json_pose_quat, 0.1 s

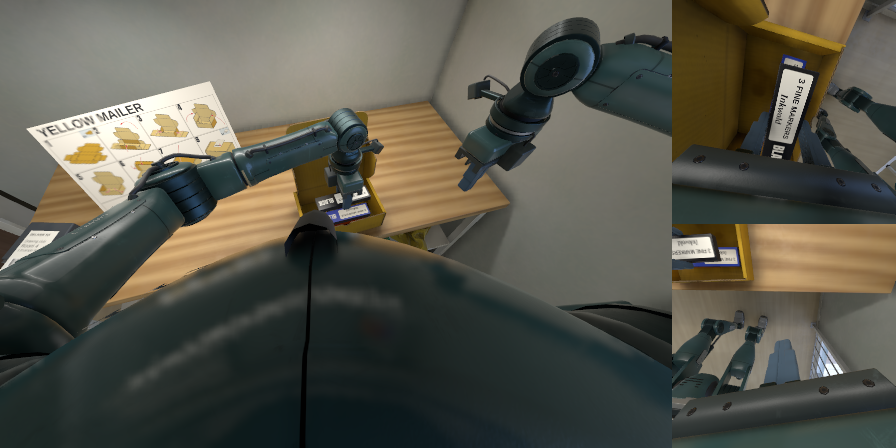R 361 -280 1048, -2 0 -100, 42 -91 0, 0. L 454 -53 900, 1 0 -100, -97 -25 -1, 41. Base. Head -4 60. Camera 96 -6 1383, 50 -4 -86, -8 -100 0
{"right": {"position": [0.361, -0.280, 1.048], "rotation": [0.000, 0.977, 0.215, -0.008], "gripper": 0.000}, "left": {"position": [0.454, -0.053, 0.900], "rotation": [0.003, -0.790, 0.613, -0.002], "gripper": 0.041}, "base": [0.000, 0.000, 0.000], "head": [-0.077, 1.045]}

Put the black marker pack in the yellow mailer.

{"right": {"position": [0.361, -0.279, 1.048]}, "left": {"position": [0.458, -0.059, 0.894], "rotation": [0.003, -0.789, 0.614, -0.005], "gripper": 0.036}}
